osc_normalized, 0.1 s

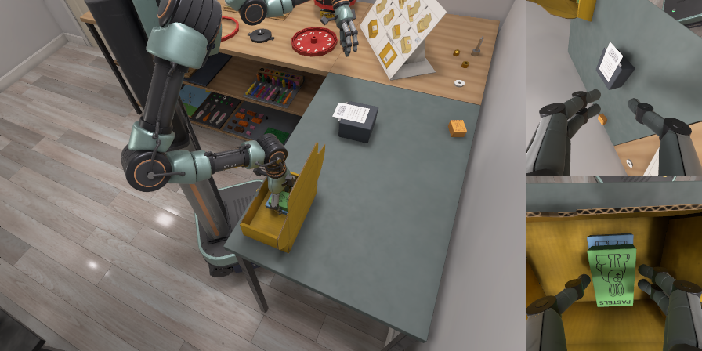R 198 -340 858, 8 -7 -99, 62 78 0, 67, tips 0 -43 146, 12 41 147, -12 42 147. L 566 98 1028, -3 -74 -67, 3 67 -74, 38, tips 0 28 145, 12 -27 147, -12 -27 147. Base. Camera 108 -890 1764, 4 59 -81, 97 -22 -11

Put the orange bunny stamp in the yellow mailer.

[-0.001, 0.003, 0.013, 0.000, 0.000, 0.000, -0.07, 0.000, 0.000, 0.000, 0.000, 0.000, 0.000, 0.000, 0.000, 0.000, 0.002, 0.014, 0.000, -0.017, 0.010, 0.028, 0.32, 0.000, 0.024, 0.000, 0.000, -0.027, -0.001, 0.000, -0.028, 0.000, 0.000, 0.000, 0.000]
